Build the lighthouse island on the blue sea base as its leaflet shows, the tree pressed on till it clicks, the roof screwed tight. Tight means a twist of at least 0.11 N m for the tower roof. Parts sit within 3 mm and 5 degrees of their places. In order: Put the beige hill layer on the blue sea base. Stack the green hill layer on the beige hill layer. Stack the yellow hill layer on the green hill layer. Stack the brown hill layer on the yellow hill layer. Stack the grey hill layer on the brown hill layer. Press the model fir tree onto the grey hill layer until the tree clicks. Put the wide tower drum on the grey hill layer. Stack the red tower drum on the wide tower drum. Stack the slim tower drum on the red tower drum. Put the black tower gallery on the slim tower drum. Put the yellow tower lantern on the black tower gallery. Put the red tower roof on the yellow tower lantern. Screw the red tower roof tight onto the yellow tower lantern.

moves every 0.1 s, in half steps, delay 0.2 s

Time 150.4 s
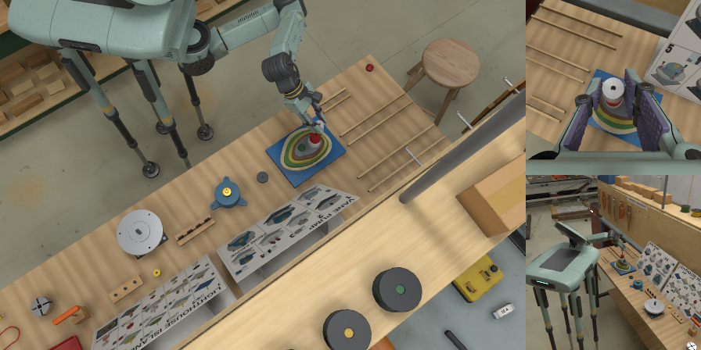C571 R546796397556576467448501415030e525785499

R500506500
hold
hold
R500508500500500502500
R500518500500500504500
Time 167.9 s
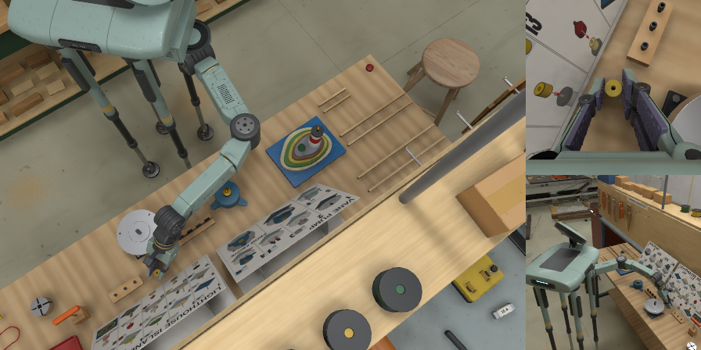C571 R417844288470581449414501551023e488801392

hold
hold
R502486502
R504470506
R514458514500494500500
R526454524500486500500
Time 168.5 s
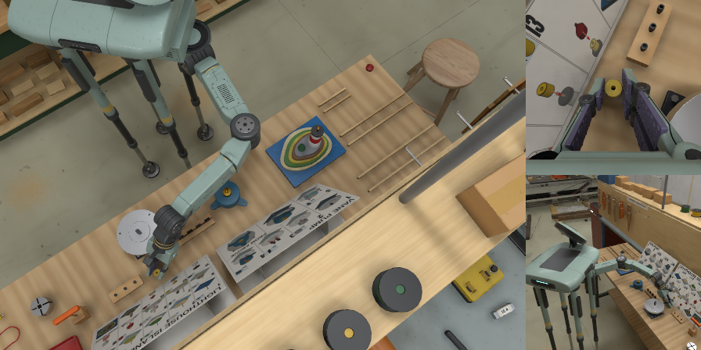C571 R417842288470581449414501551023e488801392

R549450539500478500500
R565446555500472500500e557460549
R577448565502468500500
R581452567502468502500
R585454567502470500500
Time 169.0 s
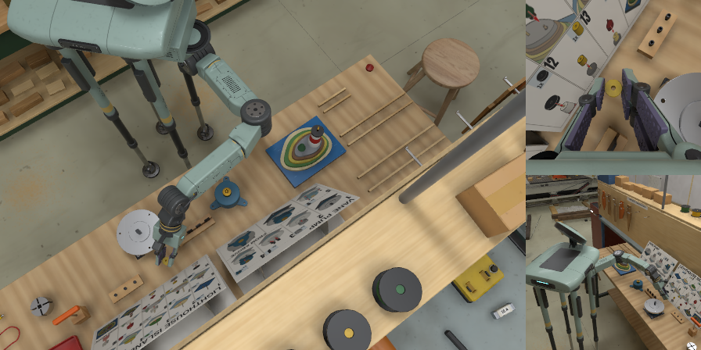C571 R428830298480580444407501536023e497792399

R585458569502470500500
R585458571502470500500
R587460573502470500500
R585462569502472500500e541476573
R587462569502472500500e541502565
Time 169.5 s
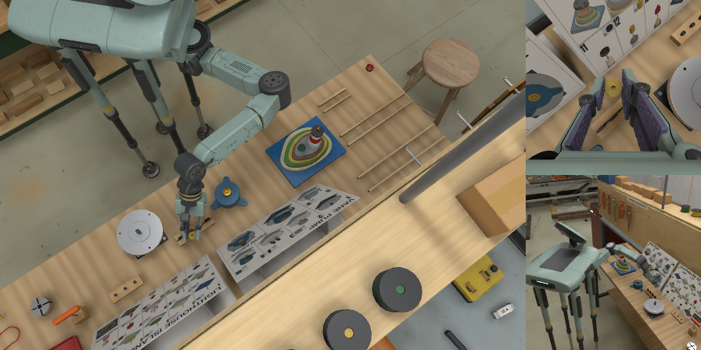C571 R449818316495580441400501509023e511782418

R587462571502472500500e539508565
R587466571500472500500e533496573
R587466571500472498500e527484578
R587466571502472498500
R587466571502472500500
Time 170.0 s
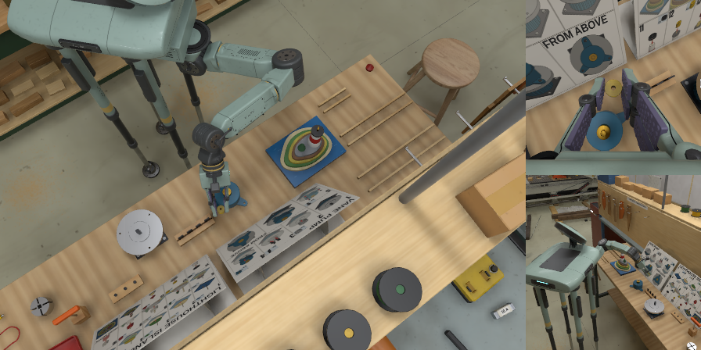C571 R472808335510580441401500484023e521780437

R587468571502472500500
R589470572502472500500
R589470572502472500500
R591472574500472500500
R591472574500472500500e503504578
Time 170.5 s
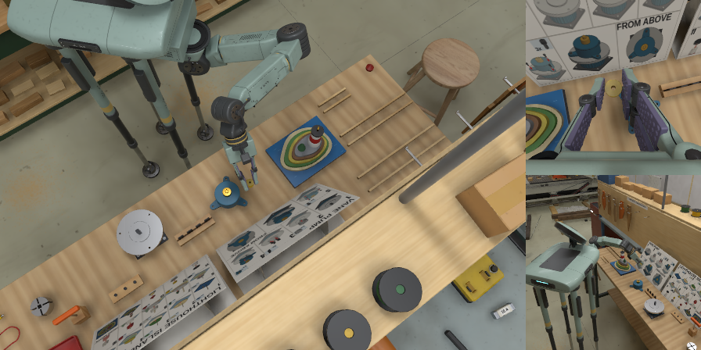C571 R494800354524580446408501461023e526776458

R589476572502472500500e501506572
R591476574502472500500e497504570
R591478574500472500500
R591482574500472500500
R589492570500472500500
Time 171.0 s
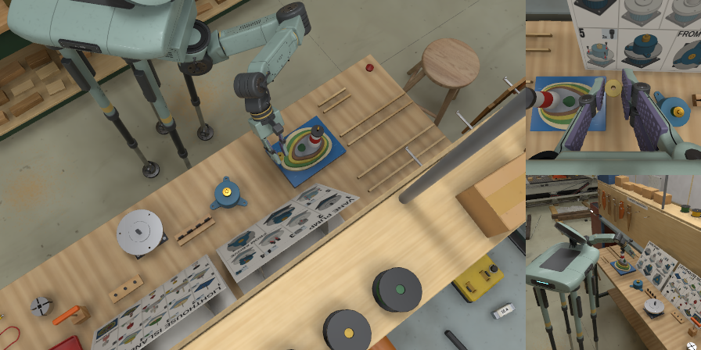C571 R517793373536580453420500440023e527777478

R579498565502476500500
R559504547502484498500
R539504529500492498500
R518504514500496500500
hold
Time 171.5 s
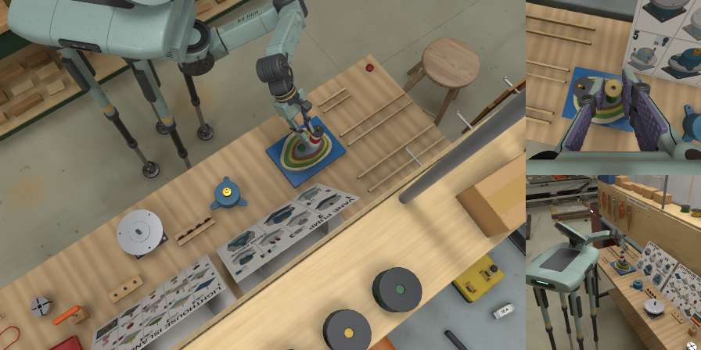C571 R536792389545580461433501426023e524779494

R500500500
hold
R502500502
R512500510
R524502520
R537502529
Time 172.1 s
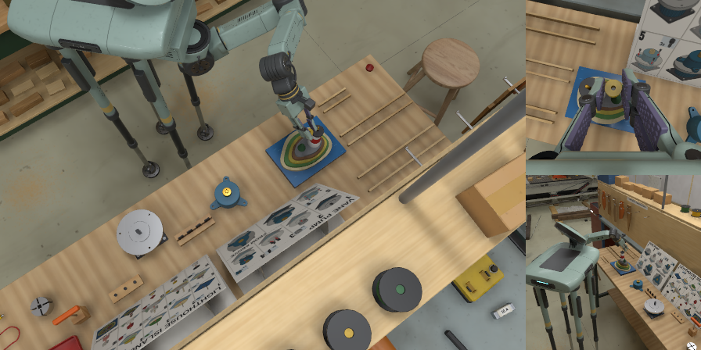C571 R537793391545581461434501425023e524780496

R541504533502500498500
R530506525
R514510512e502516510
R504514504
R500514500
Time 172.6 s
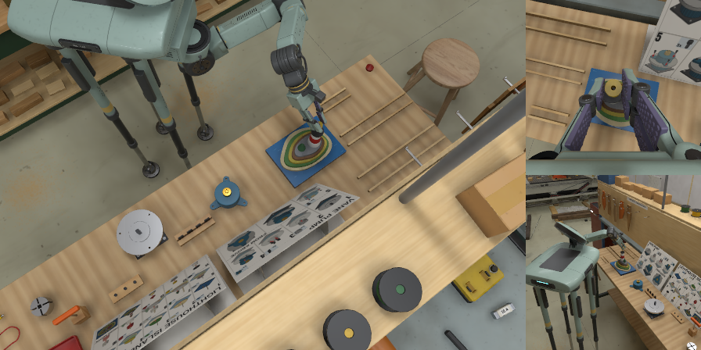C571 R545793397545580462434502425023e523783502

R500514500
R500512500
R500512500
R500512500
hold
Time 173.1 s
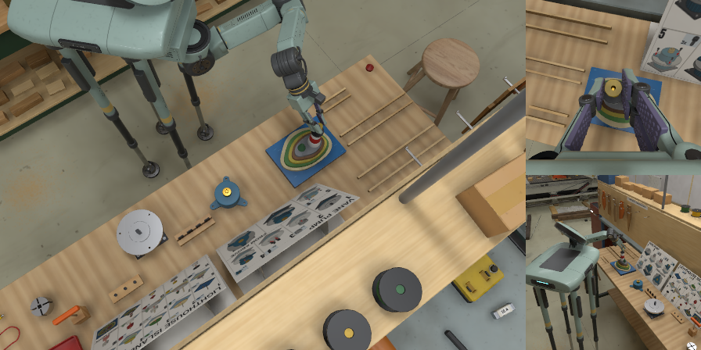C571 R546797397546580462434502425023e524786503

hold
hold
R500506500
R500512500
R500514500
R500510500498500500500
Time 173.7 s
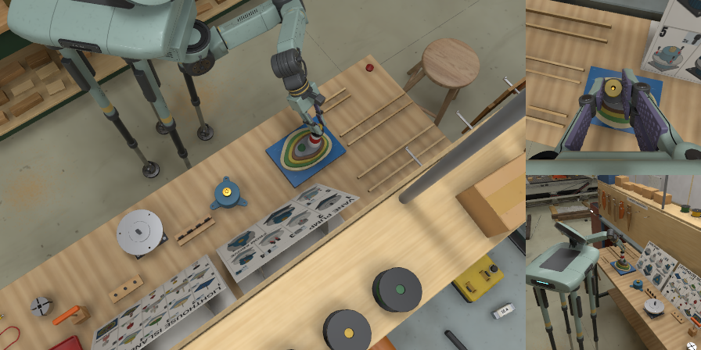C571 R546799397545581462434502425023e524787503

R500506500
hold
hold
hold
R500500500500500500514
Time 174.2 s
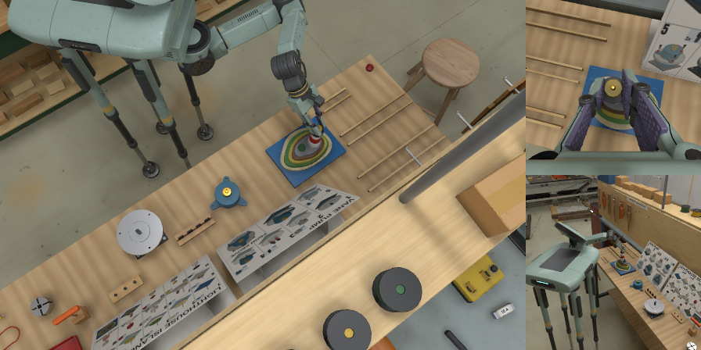C571 R546801397545580461434501425023e524788504

R500500500500500500512
hold
hold
hold
hold
hold
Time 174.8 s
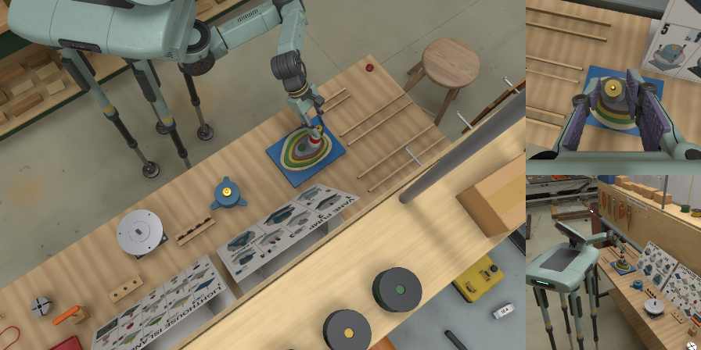C571 R546801397545580461434501425035e524788504

hold
R494486504
R492470510500500500511
R494460522500498502500
R503466534502492504500
R527484558502482510500
R551504579502472516500
R566520591502466522500e485518542
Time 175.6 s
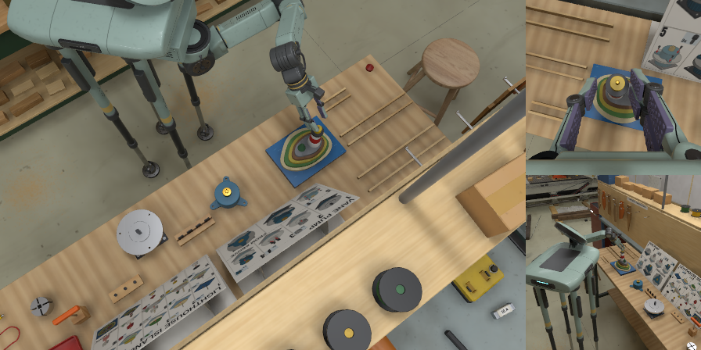C571 R545794402545581463436501424046e522785505

R570528591502466522500e487520536
R570534589504466520500e479506540
R570536591504466518500e471486541
R568534589504468518500e475490534
R570536591504468520500e486504522
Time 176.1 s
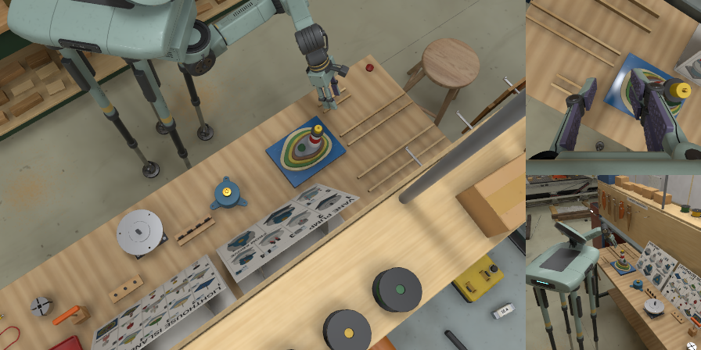C571 R562800426538590478462493408046e516787518

R572540589502468520500
R569540585502468518500
R567542585504468518500e494496506
R567544583504468518500e494482500
R569546585504466518500
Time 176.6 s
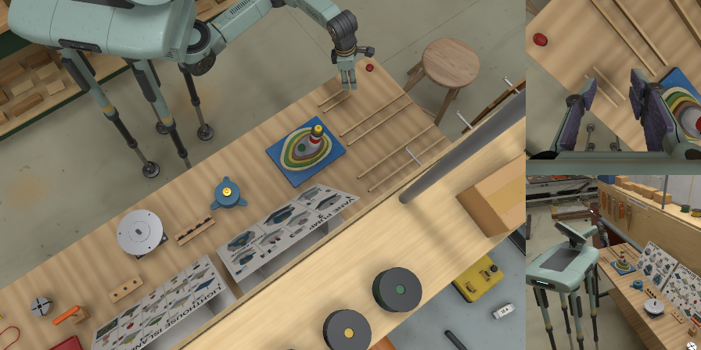C571 R578809447528595488489491401046e514789522

R569548587504466518500
R565550581504468518500
R563554577504468518500
R559558569504468516500
R551560559504472514500
